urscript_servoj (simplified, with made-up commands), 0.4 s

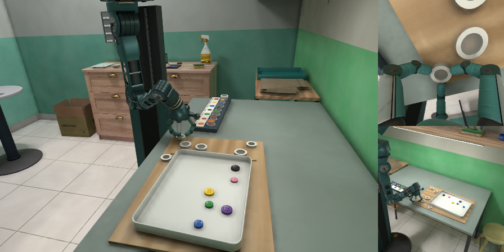R joints -49 -2 121 40 -105 117, 211 258 17, 0 -1 -100, 61 -79 1, 39, tips 0 -28 136, 24 14 137, -24 14 136. Torso joints 749. Base. Camera 1164 508 509, -89 -20 -41, -20 98 -4
servoj([-0.8632, -0.0419, 2.1095, 0.7034, -1.8279, 2.0454])
rq_move(187)
set_thumb([0.000, -0.028, 0.136])
set_index([0.024, 0.014, 0.137])
set_middle([-0.024, 0.014, 0.136])
set_torso([0.749])
set_base([0.000, 0.000, 0.0000])

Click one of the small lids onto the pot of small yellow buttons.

rq_move(217)
set_thumb([0.000, -0.025, 0.136])
set_index([0.019, 0.011, 0.135])
set_middle([-0.020, 0.011, 0.135])
